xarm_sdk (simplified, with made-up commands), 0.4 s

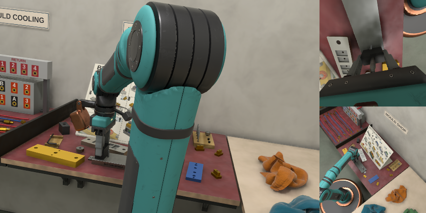R 346 304 46, 0 0 -100, -94 -33 0, 58. Base. Camera -396 -253 444, 87 42 -24, 46 -88 11
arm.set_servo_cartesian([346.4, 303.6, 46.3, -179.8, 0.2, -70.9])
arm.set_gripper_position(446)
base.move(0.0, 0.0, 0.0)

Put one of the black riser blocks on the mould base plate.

arm.set_servo_cartesian([346.3, 303.7, 44.8, -179.9, 0.1, -70.9])
arm.set_gripper_position(554)
